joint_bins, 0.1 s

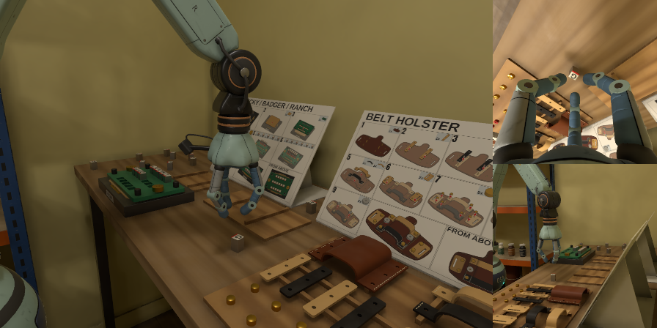R joints 19 14 118 5 40 -32, 374 -130 93, 0 1 -100, 99 16 0, 31, tips 0 -23 146, 20 11 147, -20 12 147. Torso joints 259. Base. Camera 1 -541 337, 68 68 -27, 71 -70 3

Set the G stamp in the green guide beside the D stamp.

128 132 129 129 124 127 56 128 128 128 128 128 128 128 128 128 128 128 128 128
